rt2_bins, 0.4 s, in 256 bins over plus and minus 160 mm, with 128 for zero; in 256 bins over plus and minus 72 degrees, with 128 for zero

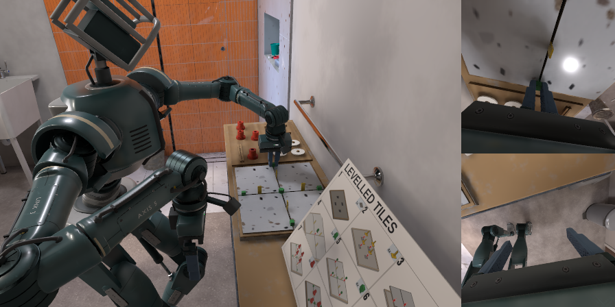R 319 -286 129, -1 0 -100, 16 -99 0, 110. L 465 266 45, -5 24 -97, -98 -21 0, 11. Base. Camera 494 -786 635, -16 87 -46, 99 15 -5

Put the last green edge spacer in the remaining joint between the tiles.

0 128 128 128 128 128 128 0 128 128 122 128 128 128 255 128 128 128
